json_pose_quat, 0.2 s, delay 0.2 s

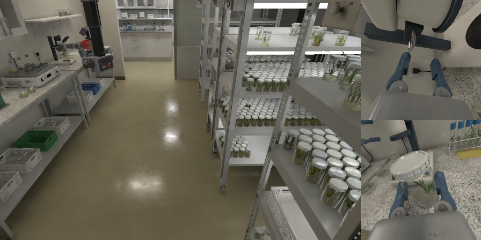R 456 -63 287, 78 60 -14, 61 -79 0, 56. L 554 227 390, 93 -31 -19, -18 7 -98, 42. Base. Camera -2354 2207 1006, 38 -77 -51, -90 -44 0
{"right": {"position": [0.456, -0.063, 0.287], "rotation": [0.211, -0.715, -0.244, -0.620], "gripper": 0.056}, "left": {"position": [0.554, 0.227, 0.390], "rotation": [0.373, -0.448, 0.630, -0.514], "gripper": 0.042}, "base": [0.000, 0.000, 0.000]}

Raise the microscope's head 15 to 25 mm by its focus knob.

{"right": {"gripper": 0.047}, "left": {"position": [0.608, 0.220, 0.404], "rotation": [0.397, -0.386, 0.628, -0.547], "gripper": 0.039}}
